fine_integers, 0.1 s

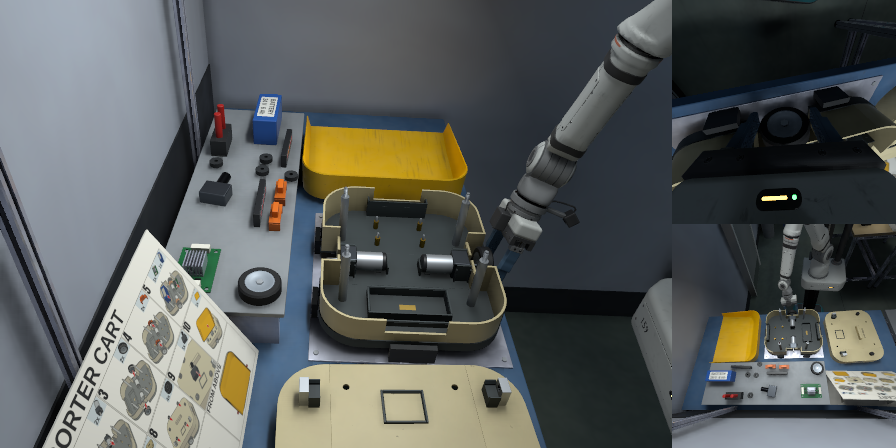R 412 -176 50, 27 24 -93, -14 97 21, 73. Base. Camera 644 647 769, 8 -77 -63, -99 -14 6
41203,-17617,4972,-1620,28315,3317,7255,0,0,0

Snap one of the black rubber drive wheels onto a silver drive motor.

41568,-17569,5079,-1618,28279,3282,6276,6,0,0
